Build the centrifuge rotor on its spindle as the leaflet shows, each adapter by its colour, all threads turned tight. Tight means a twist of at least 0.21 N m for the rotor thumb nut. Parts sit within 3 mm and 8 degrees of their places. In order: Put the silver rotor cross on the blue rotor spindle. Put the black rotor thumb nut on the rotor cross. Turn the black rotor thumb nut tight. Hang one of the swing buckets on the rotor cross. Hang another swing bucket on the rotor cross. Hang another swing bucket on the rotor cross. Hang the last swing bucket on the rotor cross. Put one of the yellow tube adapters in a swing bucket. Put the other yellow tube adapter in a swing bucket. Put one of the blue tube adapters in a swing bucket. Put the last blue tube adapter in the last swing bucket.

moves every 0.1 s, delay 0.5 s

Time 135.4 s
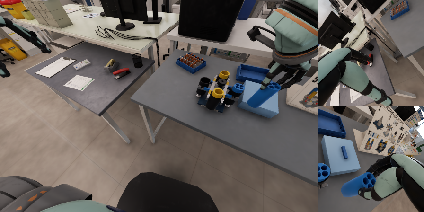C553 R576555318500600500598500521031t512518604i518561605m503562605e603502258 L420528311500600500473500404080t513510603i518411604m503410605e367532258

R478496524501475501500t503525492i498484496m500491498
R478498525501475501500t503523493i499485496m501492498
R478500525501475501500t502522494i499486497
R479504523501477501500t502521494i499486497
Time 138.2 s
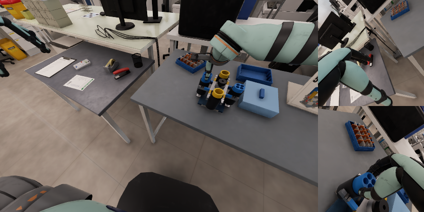C554 R548577349501600501534499594031t513518604i518561605m504562605e595522276 L420528311500600500473500404080t513510603i518411604m503410605e367532258

Rt502519495i499488497m500493498
Rt500506499i500496499m500498499
R501499498t500499500i500501500m500501500
Rt500499500i500501500
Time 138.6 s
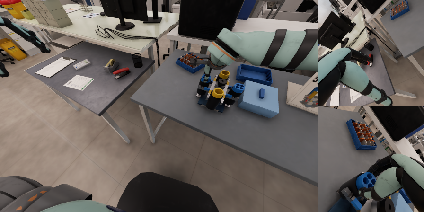C553 R548578349501600501534499594031t513518604i518561605m504562605e595523277 L420528311500600500473500404080t513510603i518411604m503410605e368532258

Rt500498500i500502500m500502500
Rt500498500i500502500m500502500
Rt500494500i500506500m500506500
R501498499t500494500m500506500
Rm500504500
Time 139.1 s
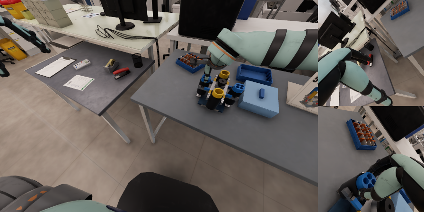C554 R548578349501600501534499594035t512516604i518563605m503564605e595523277 L420528311500600500473500404080t513510603i518411604m503410605e368532258

Rm500501500
R501493497
R501484495
R501475489
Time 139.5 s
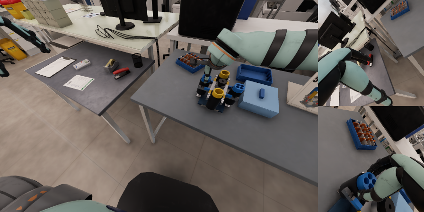C554 R548578349501600501534499594046t512511605i518568605m503569605e595523277 L420528311500600500473500404080t513510603i518411604m503410605e368532258

R501468483
R502464477t500494500i500506500m500506500
R503461472499500501500
R503463472
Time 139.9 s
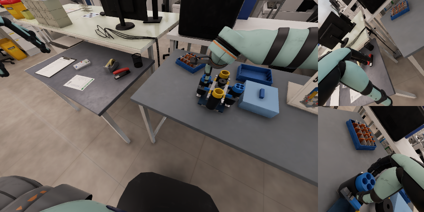C554 R548575348501600501534499594047t512509604i518569605m503570605e595521276 L420528311500600500473500404080t513510603i518411604m503410605e367532258

R502467474e507486485
R501474478i500501500
R502481484
R501487490
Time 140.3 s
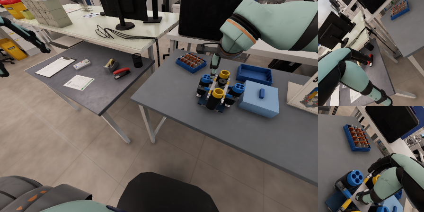C554 R548560339501600501534499594055t512506605i518573606m503573605e599512269 L420528311500600500473500404080t513510603i518411604m503410605e368532258

hold
R501498498
hold
hold
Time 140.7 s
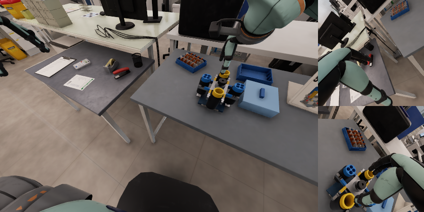C554 R549548330500600501534499594059t512503604i518575605m503575605e601506263 L420527311500600500473500404080t513510603i518411604m503410605e368532258

hold
hold
hold
hold
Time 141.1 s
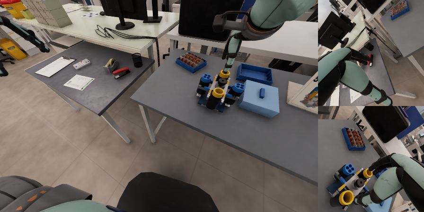C554 R549547329500600500534500594059t512503604i518575606m503575605e602505262 L420527311500600500473500404080t513510603i518411604m503410605e368532258

hold
hold
hold
hold
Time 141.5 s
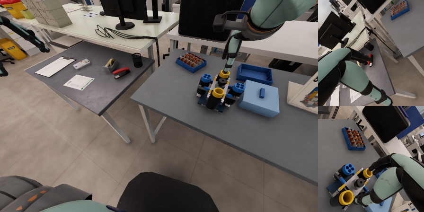C554 R549547329500600500534500594059t512503604i518575606m503575605e602505262 L420527311500600500473500404080t513510603i518411604m503410605e368532258

hold
hold
hold
